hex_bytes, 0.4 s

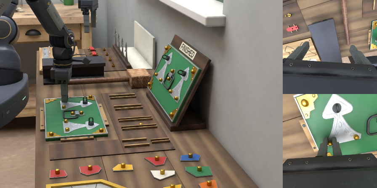R -276 568 1603, 0 100 0, 3 0 -100, 12. L -208 362 1903, 0 100 0, -13 0 -99, 110. Base. Camera 590, 0 32 95, 100 -1 0

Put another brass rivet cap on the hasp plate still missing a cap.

7F37FF7FF8007F87FFCAA800800800800800800000800800800
